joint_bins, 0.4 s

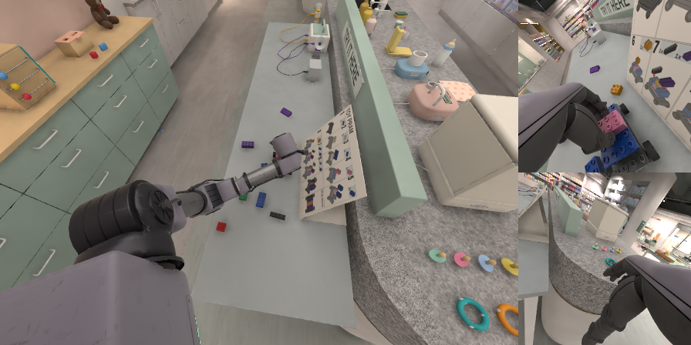R joints -33 81 136 32 -29 52, 411 -301 191, 11 24 -96, 94 30 18, 96, tips 15 -12 123, 26 105 124, 5 106 125, -16 106 122, -40 102 103. L joints 11 26 92 -7 -84 62, 493 525 78, 2 1 -100, -46 -89 -2, 25, tips 14 -28 124, 22 -68 125, 5 -68 125, -12 -43 56, -28 -40 51. Torso joints 520. Base. Head 68 57. Camera 186 65 769, 20 50 -84, 93 -37 0

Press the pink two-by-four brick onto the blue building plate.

128 127 128 129 127 127 255 128 128 128 128 128 128 128 128 128 128 128 128 128 128 128 129 128 127 129 127 125 30 126 146 136 129 118 131 128 120 131 128 128 128 128 128 128 128 128 128 128 128 128
